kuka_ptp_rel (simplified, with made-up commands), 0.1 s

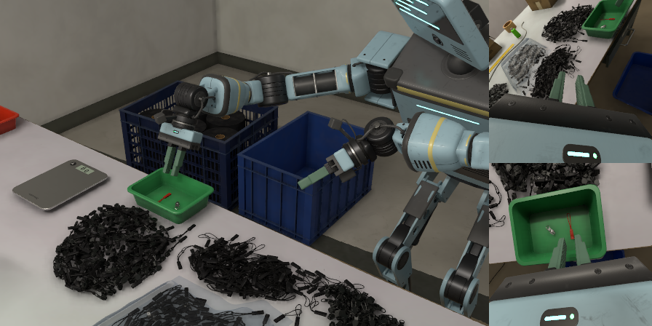R joints 100 55 -44 64 -110 76 -10, 684 -528 76, 49 7 -87, 16 -99 1, 18. L joints 137 8 -101 97 43 -49 -140, 597 -142 157, 66 -54 -52, -75 -45 -49, 21. Torso joints 278. Camera 1502 514 865, -63 -59 -51, -68 73 -1

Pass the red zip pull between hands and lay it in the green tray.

R: PTP_REL {A1 1.18, A2 0.61, A3 0.24, A4 0.83, A5 0.25, A6 1.70, A7 0.35}
L: PTP_REL {A1 -0.01, A2 -0.02, A3 -0.01, A4 -0.05, A5 0.02, A6 0.02, A7 -0.02}
